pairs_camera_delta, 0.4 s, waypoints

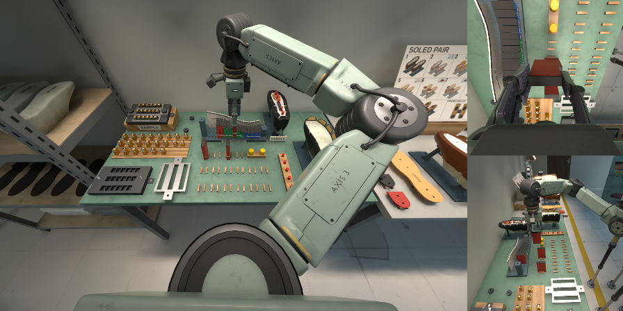R 3 -142 568, 0 64 77, 1 77 -64, 50. Base. Head 1 50. Camera 542, 0 -64 -77

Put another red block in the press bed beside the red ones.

position x=-59 y=-72 z=+8 rotation rx=+0.3 ry=+0.0 rz=+0.0 grip=-5 | base forward=+0 left=+0 turn_left=+0.0
